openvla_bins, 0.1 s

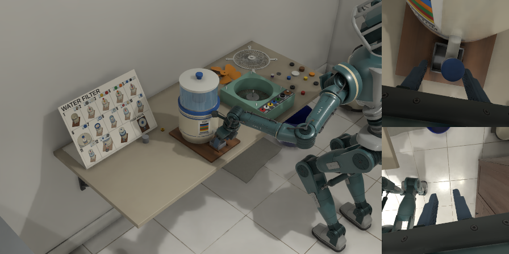R 952 -481 2705, -1 76 65, 61 -51 61, 29. L 139 65 2292, -24 56 79, 72 -45 54, 66. Base. Camera 2297, 0 -76 -64

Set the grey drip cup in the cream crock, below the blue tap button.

128 128 128 128 128 128 68 133 120 120 126 130 127 153 128 128 128
